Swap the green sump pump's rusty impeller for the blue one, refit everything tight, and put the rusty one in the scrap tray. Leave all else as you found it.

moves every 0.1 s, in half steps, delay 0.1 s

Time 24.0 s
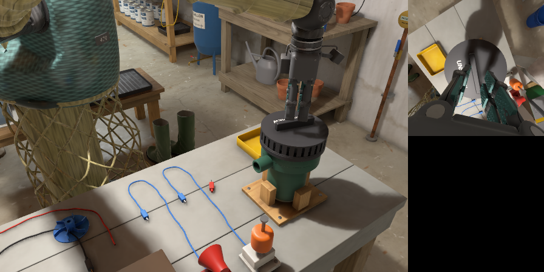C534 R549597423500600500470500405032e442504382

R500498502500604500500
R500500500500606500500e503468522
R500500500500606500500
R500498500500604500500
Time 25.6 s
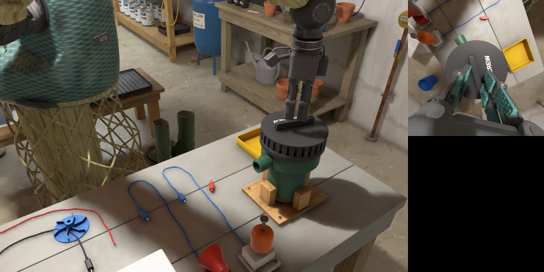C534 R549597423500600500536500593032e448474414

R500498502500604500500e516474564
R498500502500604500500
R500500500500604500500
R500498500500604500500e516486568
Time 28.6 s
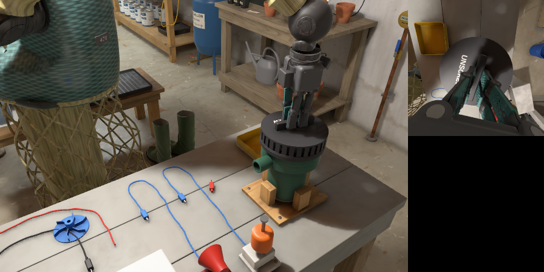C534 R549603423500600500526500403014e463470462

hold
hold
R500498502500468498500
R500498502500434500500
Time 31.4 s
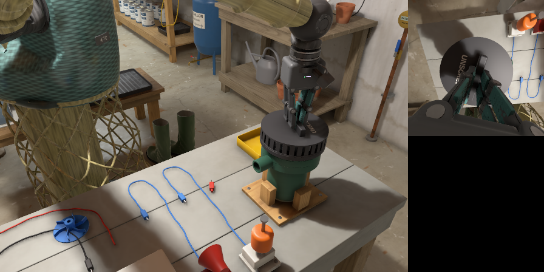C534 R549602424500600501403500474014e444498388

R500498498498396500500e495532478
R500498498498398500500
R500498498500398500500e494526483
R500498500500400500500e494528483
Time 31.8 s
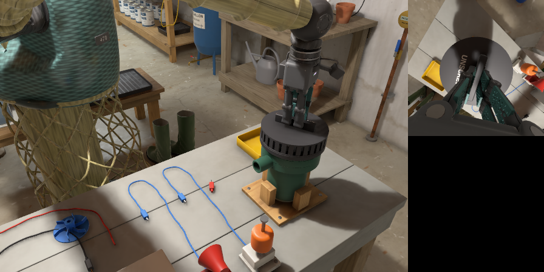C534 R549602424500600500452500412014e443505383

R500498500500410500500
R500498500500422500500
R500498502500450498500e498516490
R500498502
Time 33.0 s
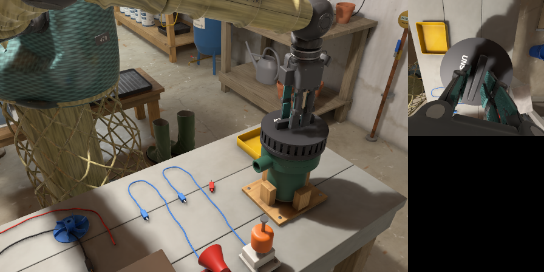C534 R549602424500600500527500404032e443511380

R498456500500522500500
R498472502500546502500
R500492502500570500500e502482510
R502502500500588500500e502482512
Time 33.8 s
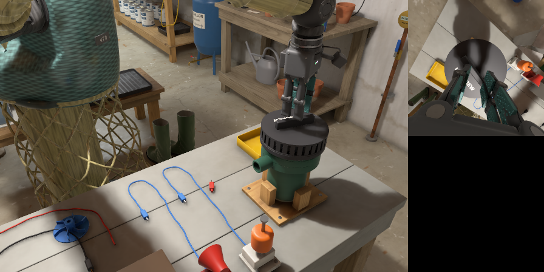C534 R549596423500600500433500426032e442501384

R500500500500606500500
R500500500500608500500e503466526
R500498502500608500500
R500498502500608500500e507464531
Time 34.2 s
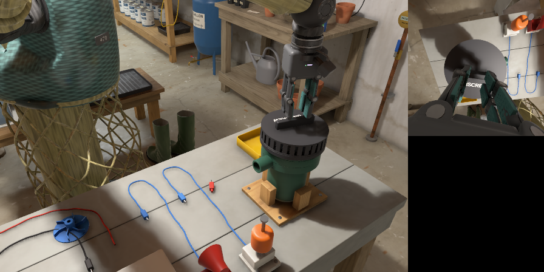C534 R549596423500600500400500498032e443494389

R500498502500608500500
R500498500500608500500
R500500500500604500500e506464540
R500498502500590500500
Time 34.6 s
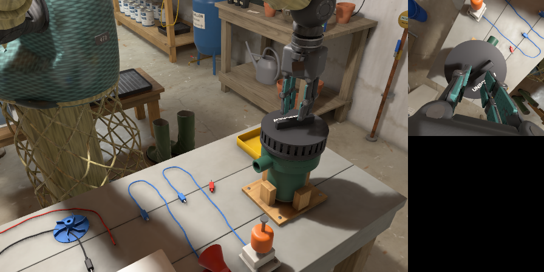C534 R549596423500600500431500572032e444485398

R500504500500572500500
R500518500500546500500
R500532500500522500500e511510504
R500530500500508500500e510514498
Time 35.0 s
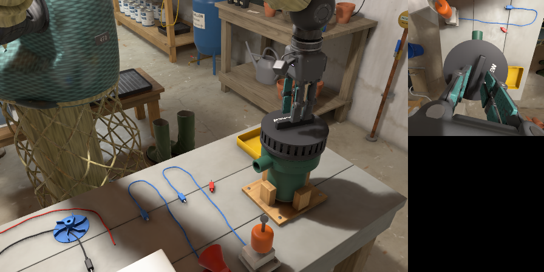C534 R549598424500600500471500596032e446480404

R500520500500502500468e506508499
R498508502e502504500
hold
hold
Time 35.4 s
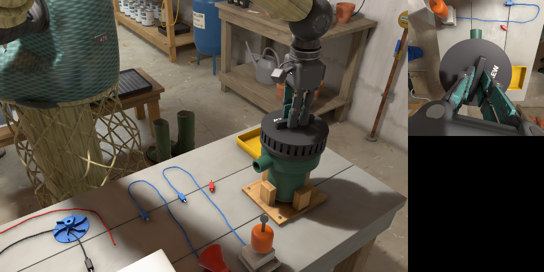C534 R549602423500600500473500596014e448482404

hold
hold
R500498502500496500500
R500494502500480500500
R500490502500464500500
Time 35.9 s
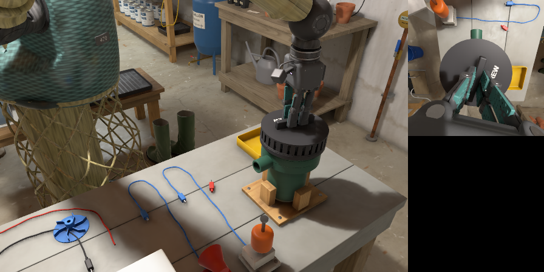C534 R549602423500600500472500596014e448483404

R500488502500458500500
R500484502500458500500
R500484502500456500500e492512479
R498484502500460500500e492510479
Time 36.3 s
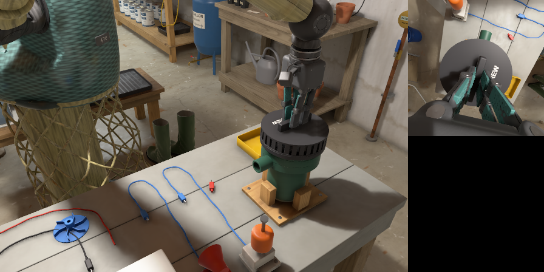C534 R549602423500600500445500584014e447485401

R498498500500478500500e498508488
hold
hold
hold
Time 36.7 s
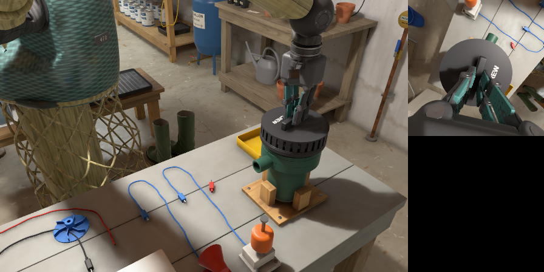C534 R549600423500600500431500572014e446486398

R498480500
R502462502
R517442513500510500500
R534436527498522500500e513482534
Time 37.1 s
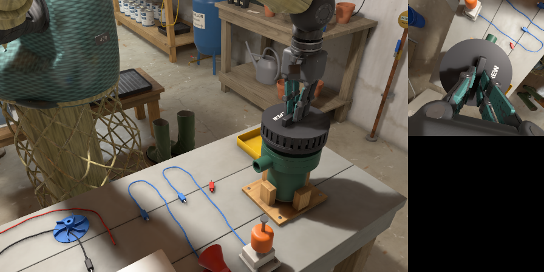C534 R549596423500600500431500572014e445484398

R561450544498534500500e538492555
R579474557500544500500e560506573
R589496561500552500500e572520581
R589514563500556498500
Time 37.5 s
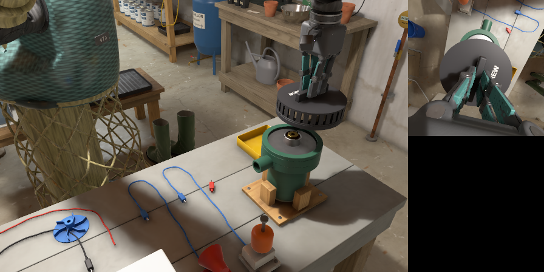C534 R561586432500600500451500587014e453483410

R584532560500558498500
R577548555500558498500
R565568548500552498500
R553586536500546498500e553570548
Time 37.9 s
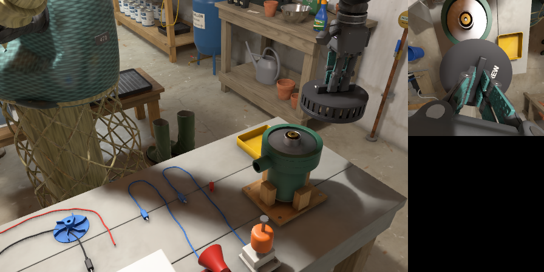C534 R580592445499600500492500600014e469492428

R531598520500534498500e542570526
R514606507500522498500
R504608501
R500610498
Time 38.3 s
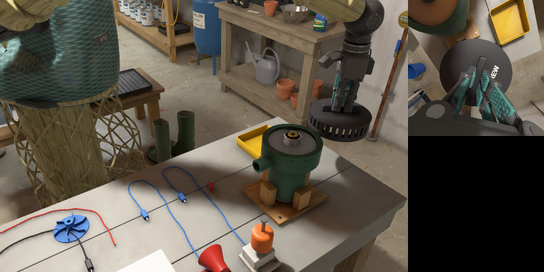C534 R588613451500600500519500598014e479507436

R498610498500500500500
R498606498
R498590498500500498500e514558497
R498572498e509550494
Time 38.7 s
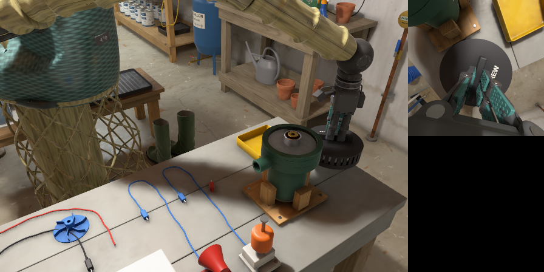C534 R588637451499600500520500598014e484522438

R498548498
R498532500
R500516500
R498510502500500500521
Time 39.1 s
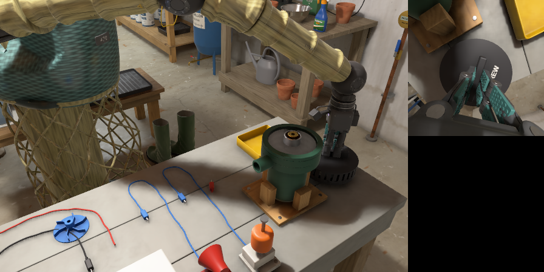C534 R588649450500600500520500598014e485530437

hold
hold
hold
hold
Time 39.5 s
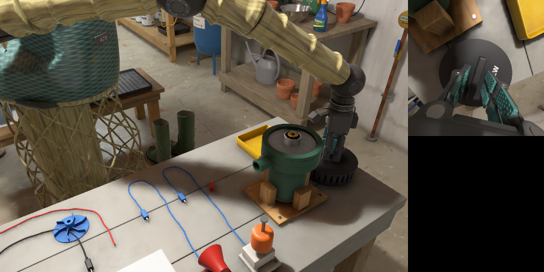C534 R588650451500600500520500598035e486531438

hold
R500484500
R500464500
R500436500
R498416500500502500508
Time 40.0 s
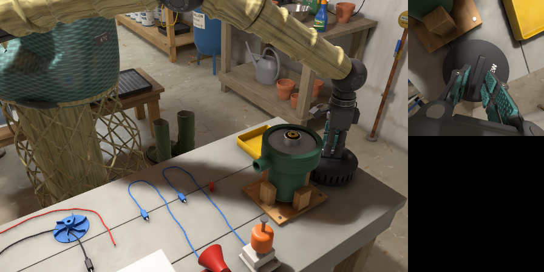C534 R588645451500600500520500598035e485528437

R495402497500508500500
R490400492500514502521e478432490
R480400484500526502500e470424486
R466408476500538500516e464414485
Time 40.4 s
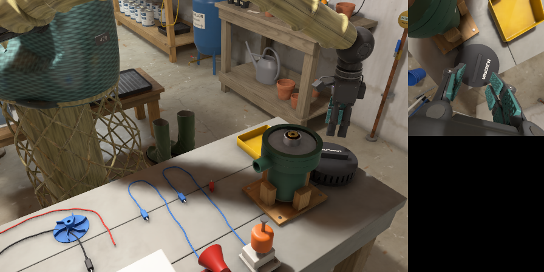C534 R587624449500600500529500596057e481514436

R452416467500544500500
R440424459500550502506
R433440453500552502500
R426454448500554500493
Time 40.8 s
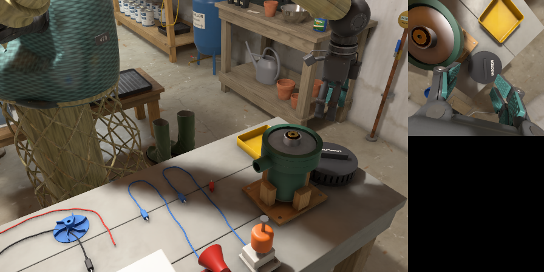C534 R575606442501600500560500580074e471494433

R419470446502552502500
R416484442502548502488e448442476
R421508443500542502500e456456477
R430528449498536502500e470474482
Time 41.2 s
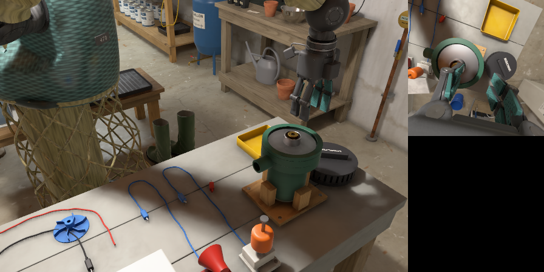C534 R558601430501600500586499552061e459477429

R455548469500522502500e494498489
R479558486500510502500e511518494
R493550495498504500500
R498534500498502500460
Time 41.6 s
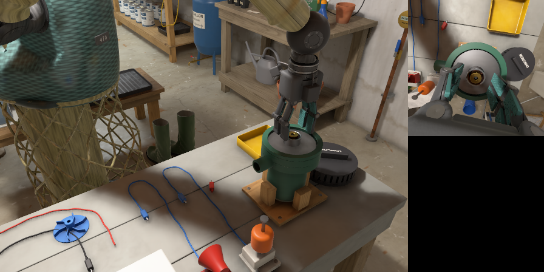C534 R549611424500600500592500538061e457476426

R500514502500500500460
R500502500500500500460
R500500498500500500460
R500500500500500500490
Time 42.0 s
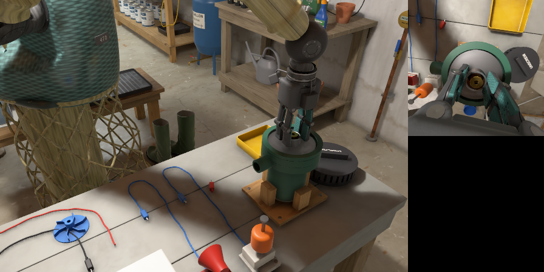C534 R549614423500600500593500538041e458478426

R500500500500500500490
R500500500500500500490
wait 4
R500482502
R498464502
R495442505
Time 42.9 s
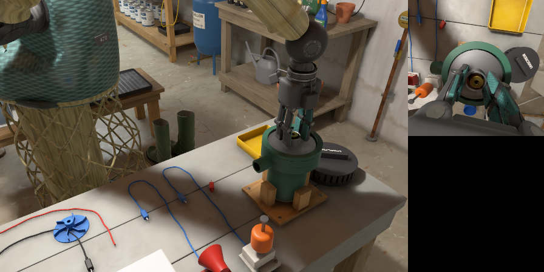C534 R549613423500600500593500538041e458477426

R486430513
R463438536500504500500e461446517
R437458558500506500500
R425484569500508500500
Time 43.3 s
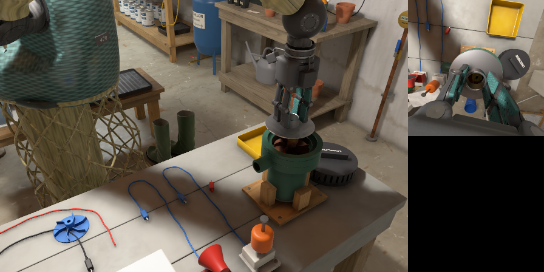C534 R545601427500600500593500537041e451468429

R424510573500508502500
R427536571500510502500
R432554564500510502500e504488540
R439566558500510502500
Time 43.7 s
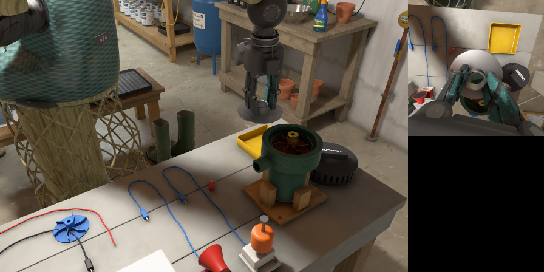C534 R529603443501600500595499531041e446458439

R444574553500510500500
R450584545500510500500
R457590540500510500500
R464596534502510502500
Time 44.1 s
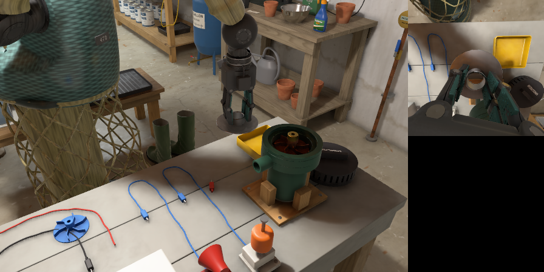C534 R516619454500600499597500523041e452460449

R469598529502510500500
R474600524500508500500e557564527
R481598518498508500500
R490586510500506500500
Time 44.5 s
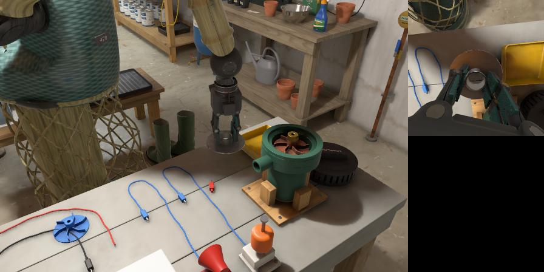C534 R509642461500600500599500516041e464473456

R495570505
R496548501
R498528500
R500514502
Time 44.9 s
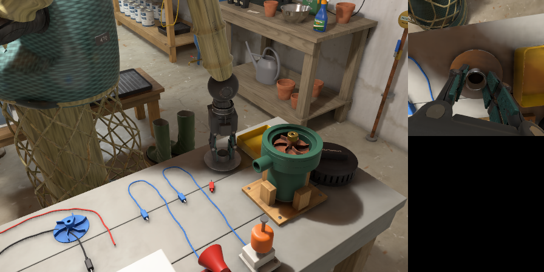C534 R508658462500600500599500513041e473485459

R500508500500502500518
hold
R498502500500500500500
hold
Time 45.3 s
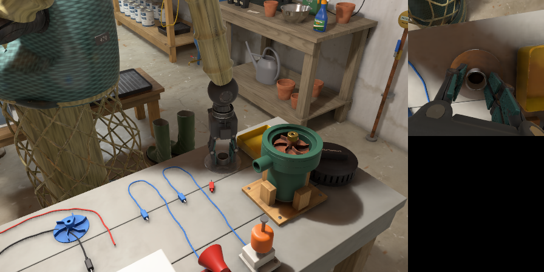C534 R508661462500600500599500513059e475487459

hold
hold
R500484500
R500464500500502500500
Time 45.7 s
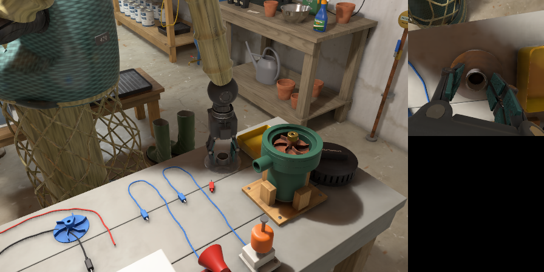C534 R508661462500600500599500513059e475488460

R502438498500510500500
R505416495500520500500
R512404489500532500500e449428499
R517402484500544500500e447430499
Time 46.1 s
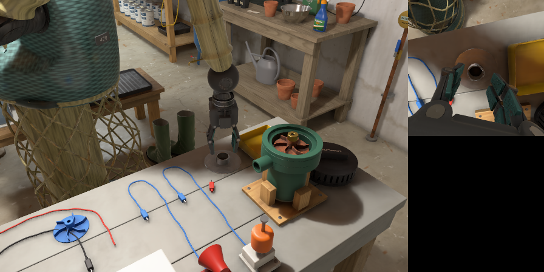C534 R508648462500600500600500505059e468477460

R522404479500552500500e450436506
R528404476500556500500e452444514
R535408470500560502500
R537412464500562502500
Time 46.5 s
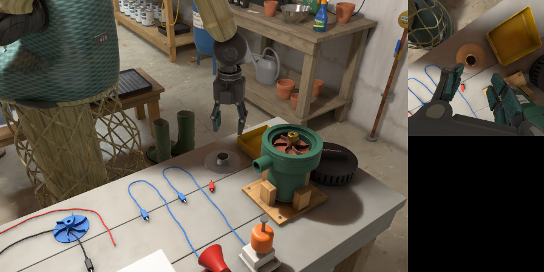C534 R513627457501600500595499468059e457462461

R546418458500564500500
R552426454500564500497e482482502
R558438447500564500500e494494491
R564450437500562500491e508508500
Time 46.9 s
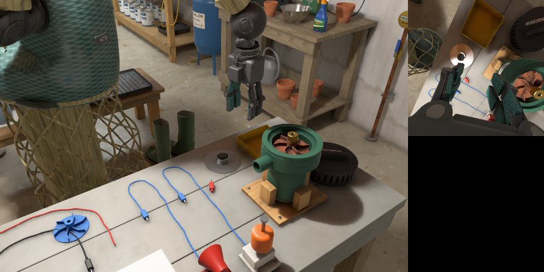C534 R521610450500600500572500431059e451456465

R570466436500558500500e519520486
R572482436500554498496e530532477
R571504432500550498500e543546483
R566524437500542500500e550558487
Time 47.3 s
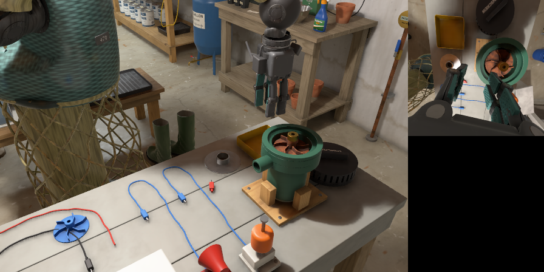C534 R538600434500600501529501404046e455460462

R550542455498530500497e547556488
R530554475498518498500
R510548492
R500534500500502498460
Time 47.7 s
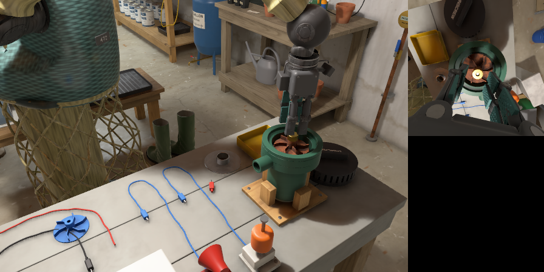C534 R549608424499600501504501400043e465472459

R498516500500500498460
R498506500498500500469
hold
R498502500500498500500
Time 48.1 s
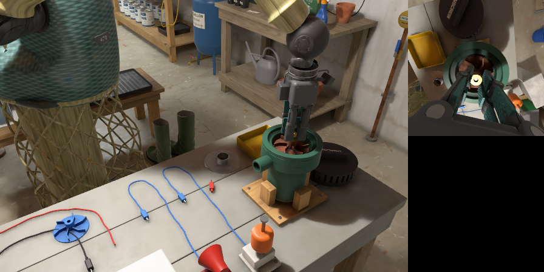C534 R549612423500600500503500400021e466475458

hold
hold
R498502500500492500500
R498502500500484500500
